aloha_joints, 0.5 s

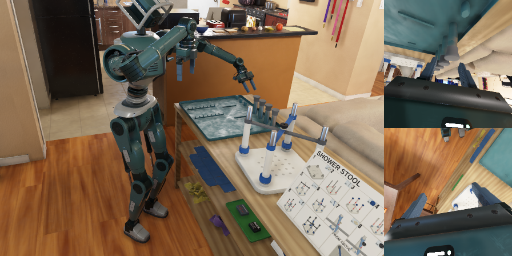R joints 106 44 -70 109 -67 115 -108, 377 -178 478, 0 0 -100, 0 100 0, 110. L joints 58 78 -83 56 146 -45 -85, 499 597 170, 63 -29 -72, 51 86 10, 52. Torso joints 488. Base. Camera 945 -1335 909, -36 80 -48, 90 43 4
[1.006, 1.355, -1.440, 0.979, 2.540, -0.780, -1.479, 0.47, 1.846, 0.760, -1.220, 1.897, -1.177, 2.000, -1.881, 1.00, 0.488, 0.000, 0.000, 0.000]

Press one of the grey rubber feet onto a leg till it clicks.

[0.913, 1.342, -1.455, 1.026, 2.624, -0.573, -1.296, 0.47, 1.846, 0.760, -1.220, 1.897, -1.177, 2.001, -1.881, 1.00, 0.488, 0.000, 0.000, 0.000]
